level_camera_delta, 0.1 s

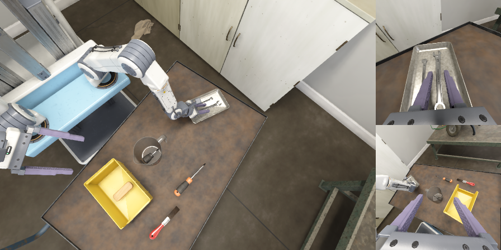R -273 511 78, 68 73 0, -30 28 -91, 80. L 150 916 396, 70 63 33, 43 0 -90, 28. Camera 1539, 6 95 31, 100 -6 0

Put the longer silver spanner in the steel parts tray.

R502504497499498499500 L499494500500500500500
